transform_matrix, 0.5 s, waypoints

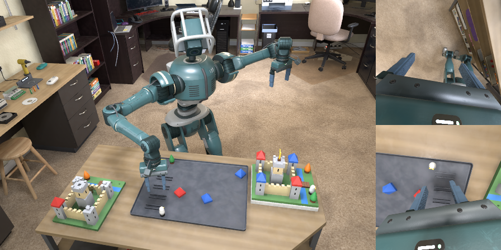R 474 -499 122, 15 -8 -98, -43 -90 1, 54. L 358 342 315, 0 1 -100, 0 -100 -1, 110. Base. Camera 1262 -794 1006, -71 42 -57, 54 84 -5
right matrix: 0.888 -0.434 0.152 0.474 -0.426 -0.901 -0.083 -0.499 0.173 0.009 -0.985 0.122; gripper: 0.054
left matrix: 1.000 0.005 0.003 0.358 0.005 -1.000 0.005 0.342 0.003 -0.005 -1.000 0.315; gripper: 0.110
base: 0.000 0.000 0.000

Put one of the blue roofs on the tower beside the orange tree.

right matrix: 0.964 -0.265 0.017 0.562 -0.265 -0.964 -0.009 -0.327 0.018 0.004 -1.000 0.079
